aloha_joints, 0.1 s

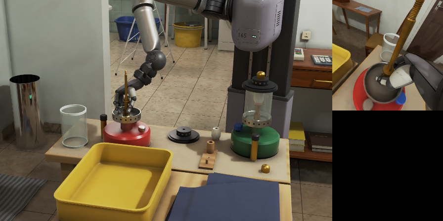R joints 116 47 26 108 42 55 -5, 542 -274 123, 50 22 -84, 22 -97 -12, 11, tips 20 22 103, 14 54 105, 6 37 54, -9 36 48. Torso joints 824. Base. Camera 1799 522 720, -83 -42 -37, -46 89 2
[2.033, 0.812, 0.461, 1.887, 0.740, 0.967, -0.080, 0.13, 0.020, 0.022, 0.103, 0.014, 0.054, 0.105, 0.006, 0.037, 0.054, -0.009, 0.036, 0.048, 0.824, 0.000, 0.000, 0.000]

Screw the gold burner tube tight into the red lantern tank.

[2.033, 0.814, 0.459, 1.889, 0.737, 0.967, -0.080, 0.27, 0.009, 0.012, 0.104, 0.012, 0.060, 0.106, 0.006, 0.036, 0.061, -0.009, 0.034, 0.054, 0.824, 0.000, 0.000, 0.000]
